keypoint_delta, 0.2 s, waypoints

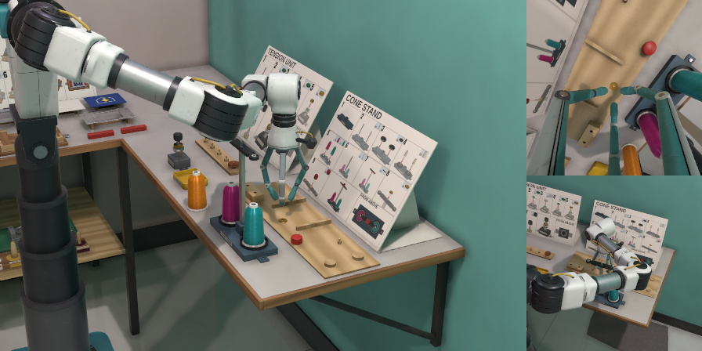R 50 965 1981, -1 100 -1, -90 -1 -44, 29, tips 0 -21 200, 18 10 200, -18 10 199. Base. Camera 1037, 0 41 91, 100 0 0

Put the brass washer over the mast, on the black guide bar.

R499524499501499501501500501t500501500i500500500m500500500 B500499500
